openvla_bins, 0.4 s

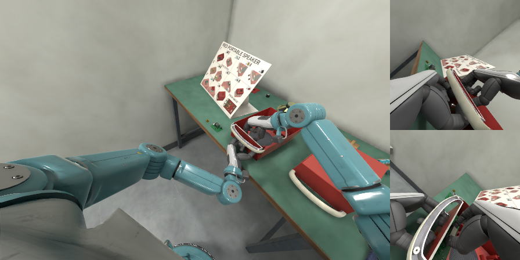R 236 33 563, 0 68 73, -53 -62 58, 8, tips 14 32 123, 15 66 125, 7 45 63. L 225 54 546, 86 -41 29, 50 62 -60, 10, tips 20 -28 106, 18 -62 107, 6 -44 74. Base. Head 29 46. Camera 479, 0 -69 -72

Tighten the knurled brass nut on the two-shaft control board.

128 128 128 128 128 128 0 128 128 128 128 128 128 128 128 128 131 141 133 128 128 128 24 127 127 128 127 127 129 127 128 128 128 128 128 128 128
